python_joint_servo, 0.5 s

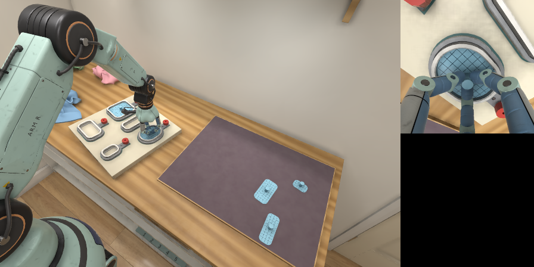R joints -13 46 92 0 37 7, 530 126 873, 0 2 -100, 99 10 0, 7, tips 0 -12 145, 10 6 146, -9 5 145. Torso joints 318. Base. Camera 80 -390 1551, 60 34 -72, 53 -85 4
arm.servo_j([-0.221, 0.803, 1.614, 0.003, 0.648, 0.117])
arm.gripper.move(0.007)
arm.move_thumb(0.000, -0.012, 0.145)
arm.move_index(0.010, 0.006, 0.146)
arm.move_middle(-0.009, 0.005, 0.145)
torso.move(0.318)
base.move(0.000, 0.000, 0.000)

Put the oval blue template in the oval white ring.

arm.servo_j([-0.221, 0.809, 1.613, 0.003, 0.642, 0.117])
arm.gripper.move(0.000)
arm.move_thumb(0.000, -0.007, 0.143)
arm.move_index(0.003, 0.001, 0.143)
arm.move_middle(-0.003, 0.001, 0.142)
